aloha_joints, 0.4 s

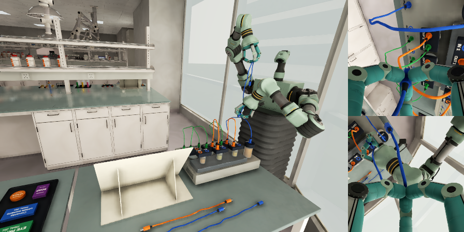R joints 141 6 -98 57 -67 122 91, 395 59 645, -14 39 -91, -30 86 42, 0, tips 0 -9 133, 6 4 133, -6 3 133. L joints 73 33 -48 120 -130 116 153, 446 58 328, 14 -50 -86, -30 80 -52, 8, tips 0 12 132, 9 -6 132, -12 -6 132. Torso joints 417. Base. Camera 1292 748 658, -46 -83 -33, -88 47 4
[1.281, 0.569, -0.832, 2.096, -2.261, 2.027, 2.665, 0.06, 0.000, 0.012, 0.132, 0.009, -0.006, 0.132, -0.012, -0.006, 0.132, 2.467, 0.111, -1.709, 0.990, -1.176, 2.138, 1.593, 0.00, 0.000, -0.009, 0.133, 0.006, 0.004, 0.133, -0.006, 0.003, 0.133, 0.417, 0.000, 0.000, 0.000]

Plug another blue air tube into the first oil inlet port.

[1.280, 0.570, -0.832, 2.096, -2.260, 2.026, 2.664, 0.00, 0.000, -0.002, 0.119, -0.012, 0.004, 0.114, 0.011, 0.002, 0.113, 2.467, 0.109, -1.710, 0.987, -1.177, 2.139, 1.591, 0.09, 0.000, 0.008, 0.119, -0.015, -0.009, 0.110, 0.016, -0.009, 0.110, 0.417, -0.001, -0.003, -0.002]
